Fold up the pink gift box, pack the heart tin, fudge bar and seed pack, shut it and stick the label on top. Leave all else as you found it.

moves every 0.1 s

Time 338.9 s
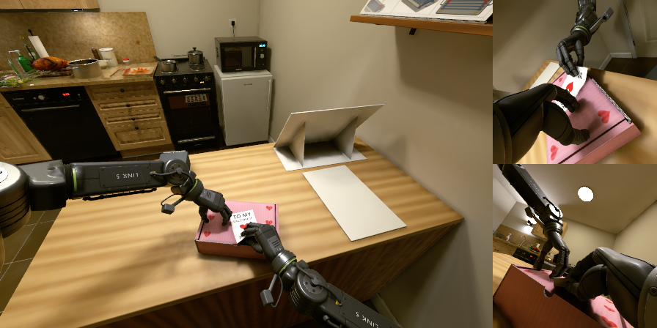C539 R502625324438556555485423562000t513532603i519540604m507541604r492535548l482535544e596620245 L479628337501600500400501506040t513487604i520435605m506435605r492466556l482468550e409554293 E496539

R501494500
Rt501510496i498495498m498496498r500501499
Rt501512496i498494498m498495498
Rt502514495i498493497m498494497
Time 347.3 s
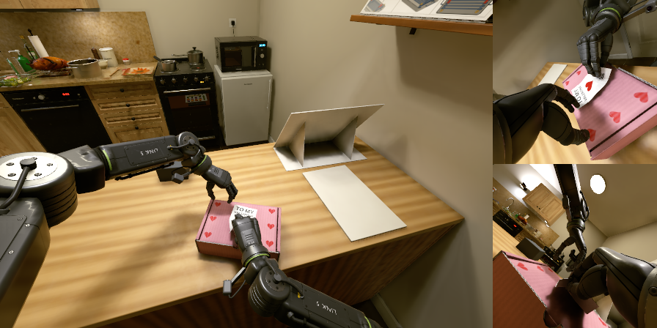C540 R495622330475567570478426563000t512533604i516540604m505540603r492536547l482535543e581624258 L484620352500600500401500515040t513487604i520435605m505435605r492466556l482468550e423555299 E496539

hold
R500499499
hold
hold
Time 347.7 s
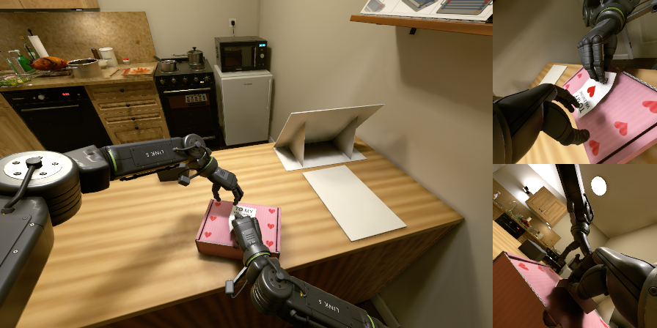C540 R495622330473567569477426563000t512533604i516540604m505540603r492536547l482535543e582623258 L487620351500600500401500515040t513487604i520435605m505435605r492466556l482468550e424555299 E496539

hold
L510502496
L520505494
L528507493
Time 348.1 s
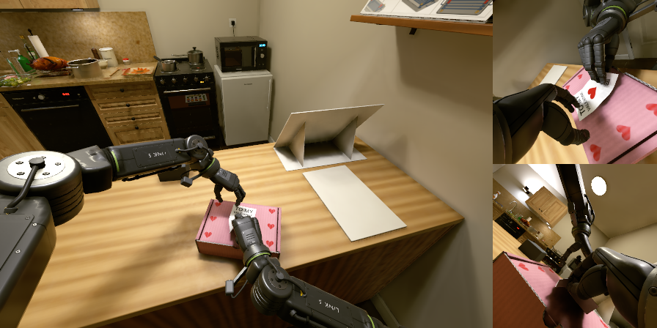C540 R495622330473567569477426563000t512533604i516540604m505540603r492536547l482535543e582623258 L490621350500600500401500515040t513487604i520435605m505435605r492466556l482468550e426555300 E496539

L529508493
L525510494
L520513495
L512513496
